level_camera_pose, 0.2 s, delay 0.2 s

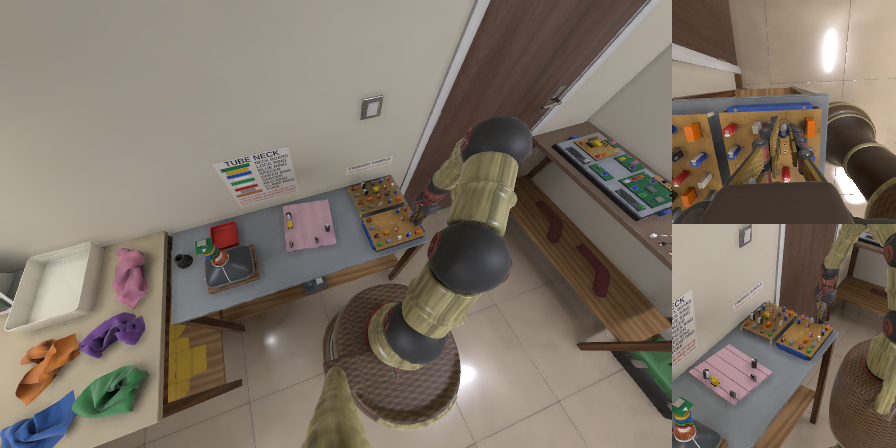R 386 935 532, 0 100 0, 32 0 -95, 13. Camera 1002, 0 88 48, 100 0 0
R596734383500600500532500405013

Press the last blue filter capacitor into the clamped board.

R596736383500600500532500405000
